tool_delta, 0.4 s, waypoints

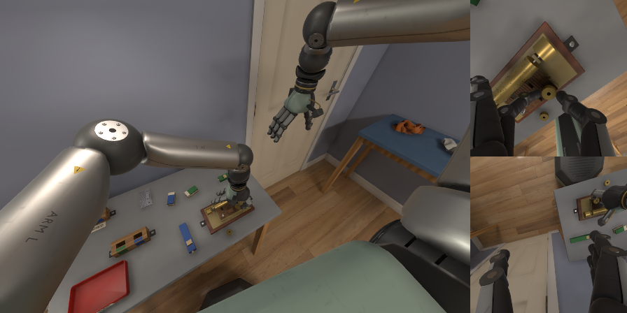R 204 340 466, 0 100 0, -94 0 -34, 126, tips 0 -75 145, 23 74 147, 0 74 147, -23 74 147. L 10 625 321, 0 100 0, 96 0 -30, 24, tips 0 22 145, 23 -97 134, 0 -20 147, -23 -102 130. Base. Camera 690, 0 71 70, 100 0 0

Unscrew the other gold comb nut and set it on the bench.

R500500500 L501500499500500584499t500501500i500495495m500500500r500500500 B500500500
